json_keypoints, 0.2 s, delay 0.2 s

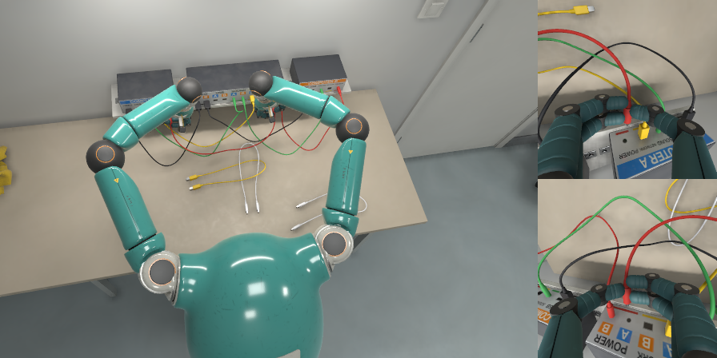R 612 -183 190, 20 -31 -93, -2 95 -32, 3, tips 0 -12 130, 12 7 130, -12 10 131. L 610 171 190, 19 32 -93, -1 95 32, 3, tips 0 11 130, 12 -7 130, -12 -10 131. Base. Camera -191 109 1347, 42 -17 -89, -19 -98 10
{"right": {"points": [588.0, -145.6, 301.4, 612.2, -193.5, 193.5, 611.9, -172.1, 186.3], "thumb": [0.0, -11.5, 130.2], "index": [11.5, 6.7, 130.3], "middle": [-11.5, 9.7, 131.3]}, "left": {"points": [587.0, 133.0, 301.9, 610.1, 181.8, 194.1, 610.3, 160.0, 186.7], "thumb": [0.0, 11.4, 130.2], "index": [11.5, -7.1, 130.4], "middle": [-11.5, -10.2, 131.0]}, "base": [0.0, 0.0, 0.000]}

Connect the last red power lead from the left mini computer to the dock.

{"right": {"points": [598.1, -145.5, 301.4, 623.1, -192.0, 193.2, 622.8, -173.0, 186.8], "thumb": [0.0, 13.3, 107.9], "index": [11.5, -12.4, 116.0], "middle": [-11.5, -14.2, 114.9]}, "left": {"points": [596.6, 133.0, 300.9, 620.5, 180.4, 192.7, 620.6, 161.4, 186.3], "thumb": [0.0, -13.1, 108.7], "index": [11.5, 11.2, 116.0], "middle": [-11.5, 13.0, 115.4]}, "base": [-0.1, 0.2, 0.000]}
